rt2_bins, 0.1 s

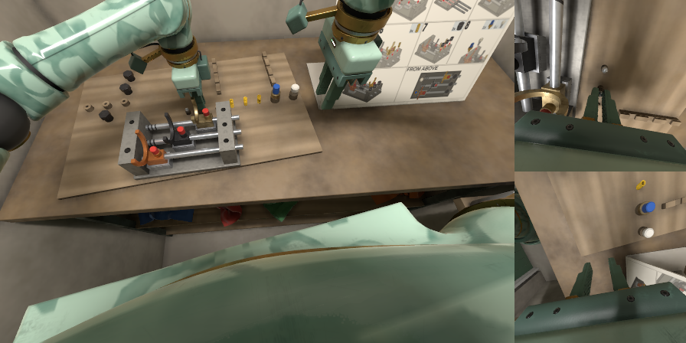R 415 -223 967, 0 1 -100, 99 -11 0, 30. L 551 36 881, 0 -1 -100, 99 -11 0, 8. Base. Camera 166 -15 1253, 39 -10 -91, -25 -97 0

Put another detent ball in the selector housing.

0 128 128 128 128 128 128 185 126 127 147 128 128 128 254 128 128 128
